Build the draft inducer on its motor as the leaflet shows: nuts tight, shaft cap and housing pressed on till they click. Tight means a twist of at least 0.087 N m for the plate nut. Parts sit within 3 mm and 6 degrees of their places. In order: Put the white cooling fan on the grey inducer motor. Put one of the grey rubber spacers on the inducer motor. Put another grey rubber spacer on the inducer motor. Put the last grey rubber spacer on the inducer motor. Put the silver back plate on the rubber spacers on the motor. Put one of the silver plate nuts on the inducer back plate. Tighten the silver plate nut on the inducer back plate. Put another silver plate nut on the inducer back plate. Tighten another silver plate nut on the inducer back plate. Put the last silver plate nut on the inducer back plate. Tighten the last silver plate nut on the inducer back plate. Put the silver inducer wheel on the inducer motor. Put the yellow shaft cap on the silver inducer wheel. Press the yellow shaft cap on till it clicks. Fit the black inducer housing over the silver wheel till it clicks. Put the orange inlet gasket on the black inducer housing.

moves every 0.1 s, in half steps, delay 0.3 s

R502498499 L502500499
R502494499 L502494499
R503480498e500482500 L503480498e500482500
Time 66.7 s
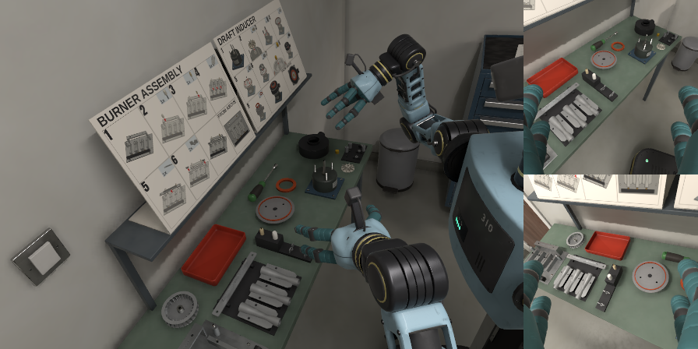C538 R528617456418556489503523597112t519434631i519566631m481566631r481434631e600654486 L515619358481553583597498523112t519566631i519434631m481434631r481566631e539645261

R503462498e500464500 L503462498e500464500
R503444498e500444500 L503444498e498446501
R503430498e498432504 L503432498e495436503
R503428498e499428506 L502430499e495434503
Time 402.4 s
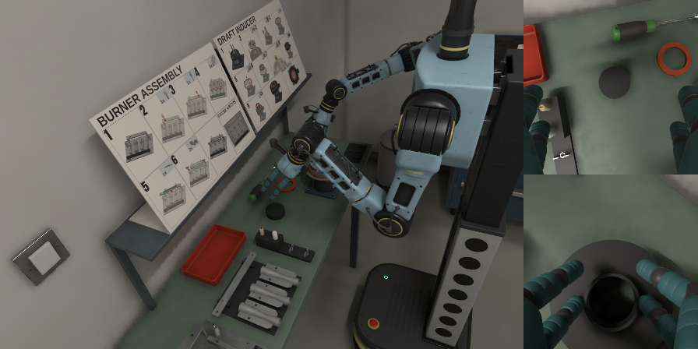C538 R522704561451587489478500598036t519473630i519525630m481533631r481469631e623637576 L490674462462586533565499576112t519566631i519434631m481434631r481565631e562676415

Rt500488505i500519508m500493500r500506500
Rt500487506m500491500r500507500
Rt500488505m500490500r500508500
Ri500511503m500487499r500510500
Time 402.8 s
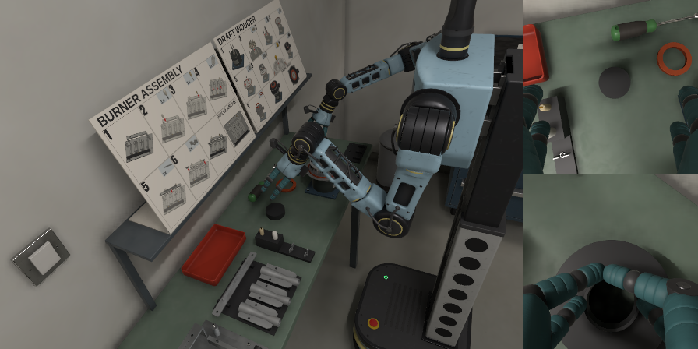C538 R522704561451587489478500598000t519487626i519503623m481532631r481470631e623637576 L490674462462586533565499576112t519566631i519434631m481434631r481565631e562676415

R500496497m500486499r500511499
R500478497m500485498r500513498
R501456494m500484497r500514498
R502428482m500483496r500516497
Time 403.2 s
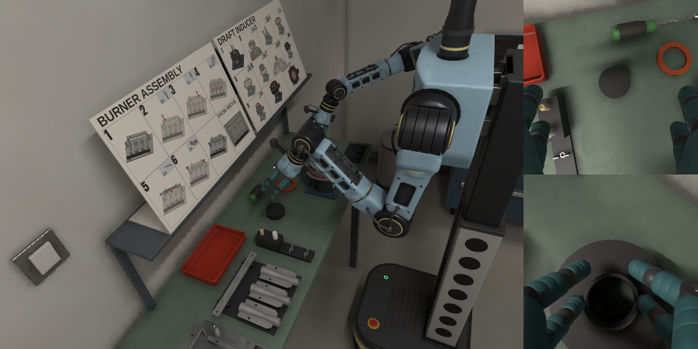C538 R523704561451587489478500598032t519475631i519524631m481532632r481468632e623636576 L490674462462586533565499576112t519566631i519434631m481434631r481565631e562676415

R505412462m500482496r500517497
R509406433m500481495r500518496
R512406409500498500500m500480495r500519496
R510408393m500479495r500521495
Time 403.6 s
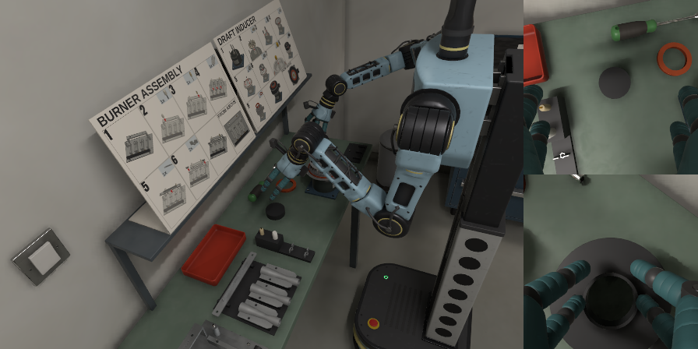C538 R523695559451587489478500598033t519475631i519525631m481531632r481468632e624634577 L490674462462586533565499576112t519566631i519434631m481434631r481565631e562676415

R508412382m500478494r500522495
R506418376m500477494r500523494e452504497
R505424374m500476493r500524493
R503434376m500475493r500525493
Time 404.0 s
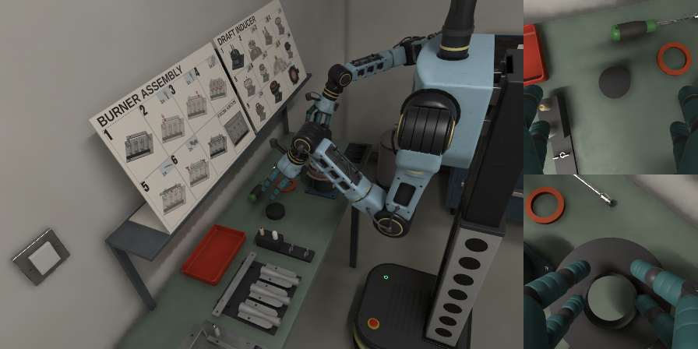C538 R524681545451587489478500598033t519475631i519525631m481531632r481468632e623632578 L490674462462586533565499576112t519566631i519434631m481434631r481565631e562676415

R504448377m500474492r500526492
R502460384m500473491r500527492
R502470391m500472491r500528491
R503480403m500471490r500529491
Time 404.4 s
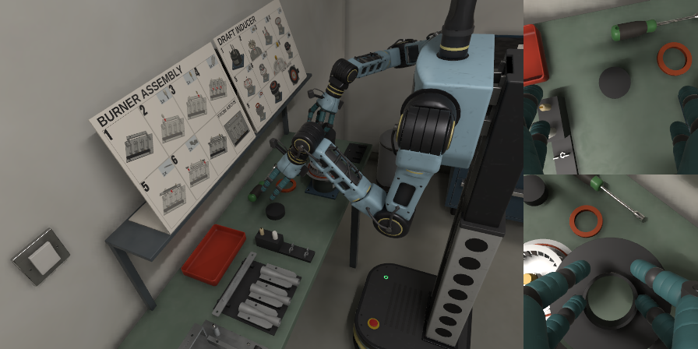C538 R525671526451587489478500598033t519475631i519525631m481531632r481468632e612634576 L490674462462586533565499576112t519566631i519434631m481434631r481565631e562676415

R504486414500500500500m500470490r500531490
R503494427500502500500m500469489
R502498440m500468489r500533489e453510474
R502500454m500467488r500534488
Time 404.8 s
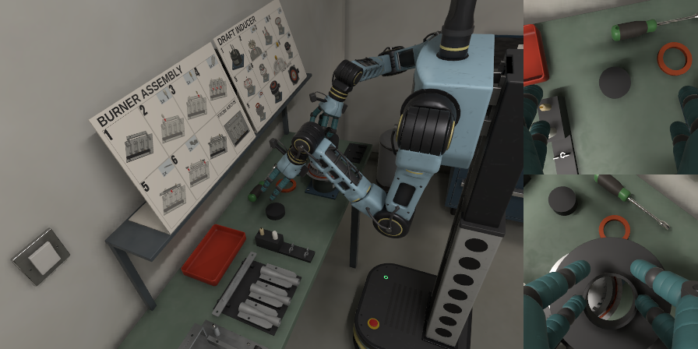C538 R525667510451587489478500598033t519475631i519525631m481531632r481469632e601639571 L490674462462586533565499576112t519566631i519434631m481434631r481565631e562676415

R503502469m500466487
R502504482r500535487
R501506492m500465486r500536486
R502504496m500464485r500537485
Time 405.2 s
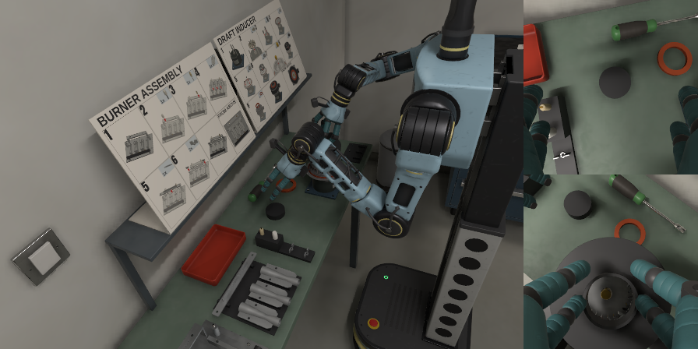C538 R525667502451587490479500598033t519475631i519525631m481531632r481469632e594640567 L490674461462586533565499576112t519566631i519434631m481434631r481565631e562676415

Rm500463485r500538484
Rm500462484r500539484
Rr500540483
Rm500461483
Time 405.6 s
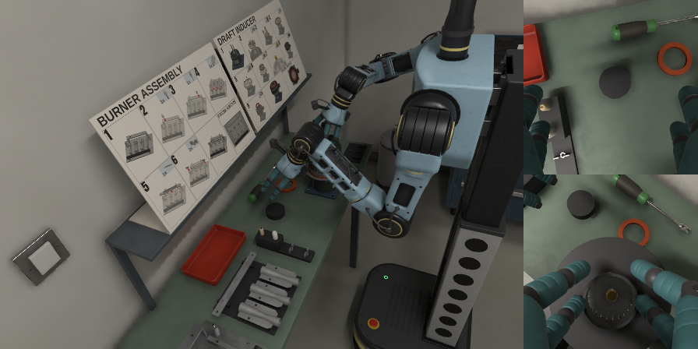C538 R525668501451587490479500598033t519475631i519525631m481531632r481469632e594641566 L490674462462586533565499576112t519566631i519434631m481434631r481565631e562676415

Rm500460483r500541482
hold
Rm500459482r500542482
Rr500543481
R503498500m500458482
hold
Rm500457481
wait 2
R511508502
R517516503
R518530505
R511538502
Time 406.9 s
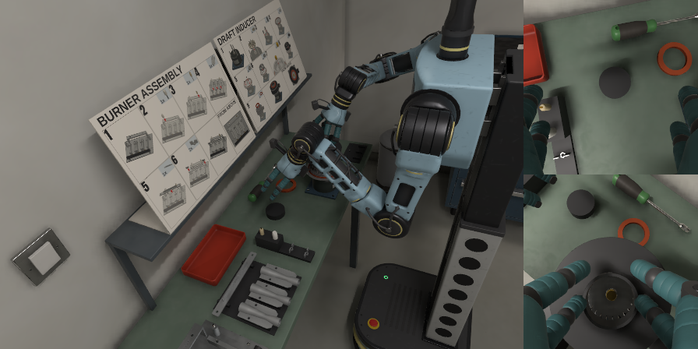C538 R525668501451587489479500598033t519475631i519525631m481530632r481469632e594641567 L490674462462586533565499576112t519566631i519434631m481434631r481565631e562676415

R506544501
R502546499
R502538499
R502532499
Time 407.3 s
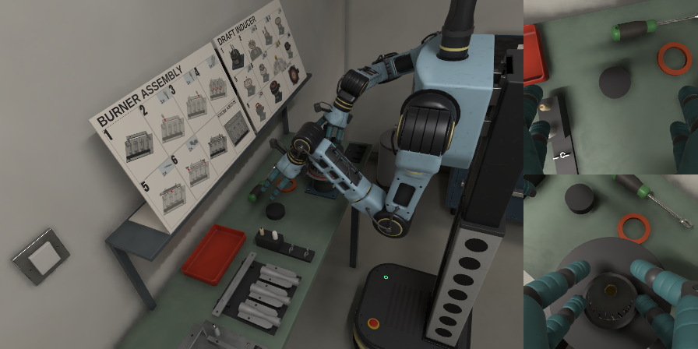C538 R527673502451587489479500598033t519475631i519525631m481530632r481469632e598643567 L490674462462586533565499576112t519566631i519434631m481434631r481565631e562676415

R502522499
R499518498
R495512496
R494510495
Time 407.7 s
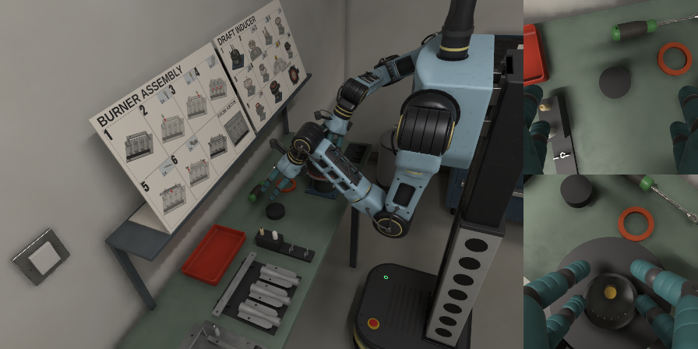C538 R527679502451587489479500598033t519475631i519525631m481530632r481469632e600645567 L490674462462586533565499576112t519566631i519434631m481434631r481565631e562676415

R495508496
R499510498
R502510499
R502512499
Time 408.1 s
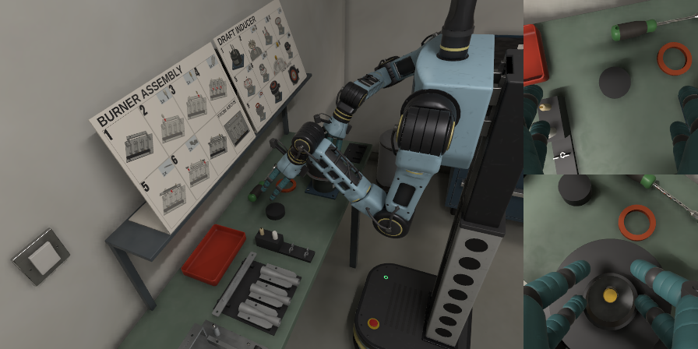C538 R526681501451587489479500598033t519475631i519525631m481530632r481469632e599646566 L490674462462586533565499576112t519566631i519434631m481434631r481565631e562676415

hold
hold
Rr500543481
hold
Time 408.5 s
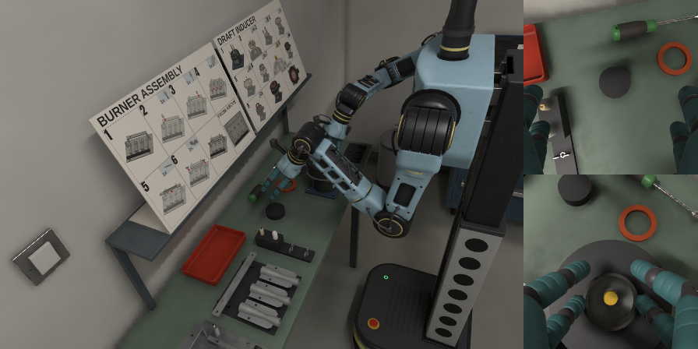C538 R526682501451587489479500598033t519475631i519525631m481531632r481469632e600646566 L490674461462586533565499576112t519566631i519434631m481434631r481565631e562676415

hold
R502504499
R502500499
R502496499
R502494499
hold
R502494499
hold
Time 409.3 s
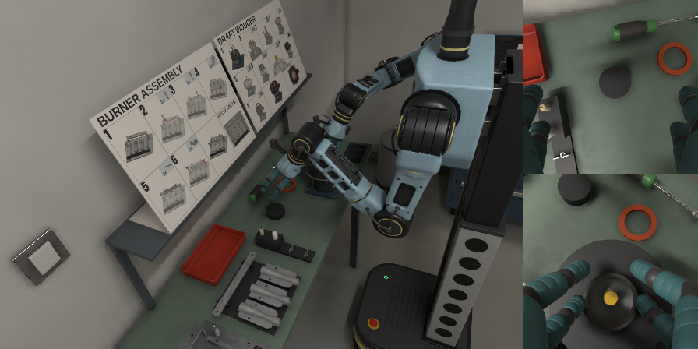C538 R526682501452587489479500598033t519475631i519525631m481531632r481469632e599646566 L490674462462586533565499576112t519566631i519434631m481434631r481565631e562676415

hold
Rt500486500i500514500m500469488r500532488
Rt500480500i500520500m500476492r500525492
Rt500482500m500478493r500522493
Rm500481494r500520494
Ri500505500m500483494r500518494
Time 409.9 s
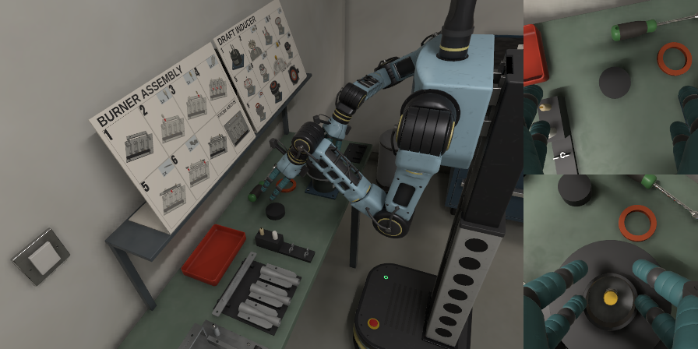C538 R526681501451587489479500598053t519465631i519534631m481531632r481469632e600646566 L490674462462586533565499576112t519566631i519434631m481434631r481565631e562676415

Rm500486495r500516495
Rm500488496r500513496
Rm500491497r500511497
Rm500493498r500509498
Rm500496499r500506498
Rm500498499r500504499
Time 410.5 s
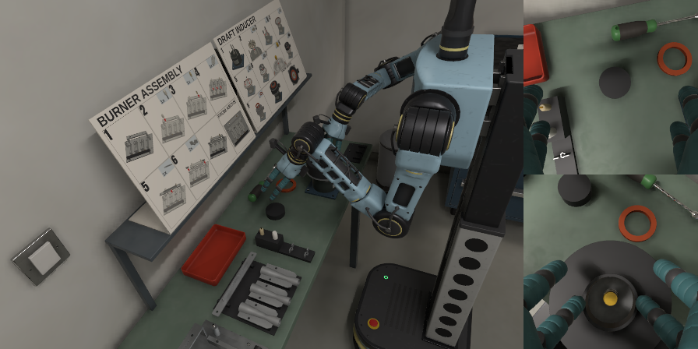C538 R525682501451587489479500598073t519455631i519545631m481532631r481468631e600646566 L490674462462586533565499576112t519566631i519434631m481434631r481565631e562676415

Rm500501500r500502499
Rm500503500r500499500
Rm500505501r500497500
Rm500507501r500494500
Rm500509501r500492501
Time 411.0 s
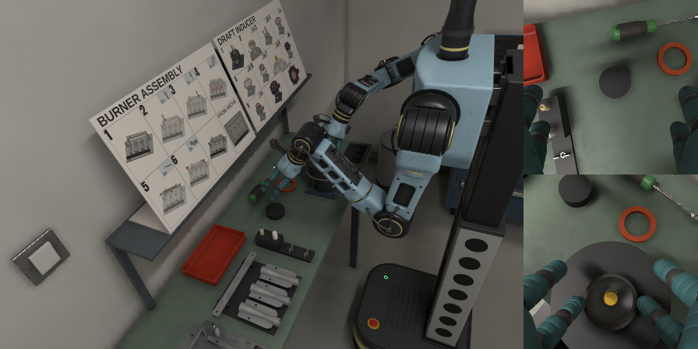C538 R526681501451587490479500598073t519455631i519545631m481533630r481467630e599646566 L490674461462586533565499576112t519566631i519434631m481434631r481565631e562676415

Rm500508500r500491501
Rm500506500r500492501
Rr500495500
hold
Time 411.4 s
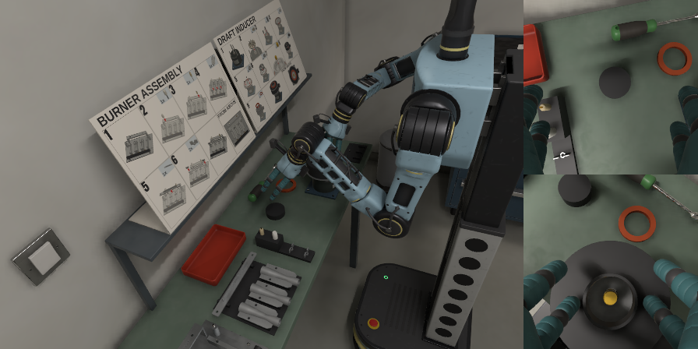C538 R526681501451587490479500598073t519455631i519545631m481541631r481460631e599646566 L490674462462586533565499576112t519566631i519434631m481434631r481565631e562676415

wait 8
R499478498t500491500i500509500m500510500r500491500
R490460497e477482502
R458464493500498497500
R423484491501498494500
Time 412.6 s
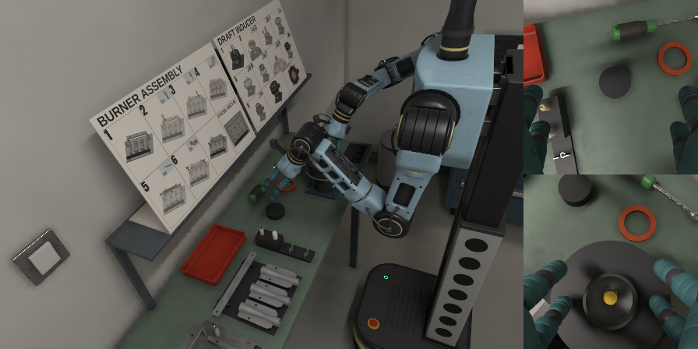C538 R526681501451587490479500598074t519455631i519545631m481545631r481455631e599646566 L490674462462586533565499576112t519566631i519434631m481434631r481565631e562676415

R391514491500496493500
R376536494501492494500r500499500
R382556502501488494500
R395568510502482496500
